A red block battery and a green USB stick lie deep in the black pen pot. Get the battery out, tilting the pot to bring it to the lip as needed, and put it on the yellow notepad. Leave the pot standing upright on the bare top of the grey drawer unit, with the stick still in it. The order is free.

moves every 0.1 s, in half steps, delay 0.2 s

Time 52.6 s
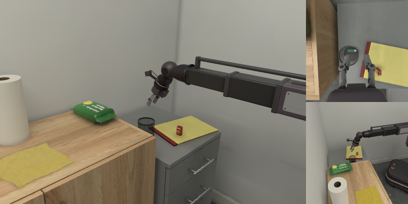C521 R503607524465588532568500574032e539564490

done
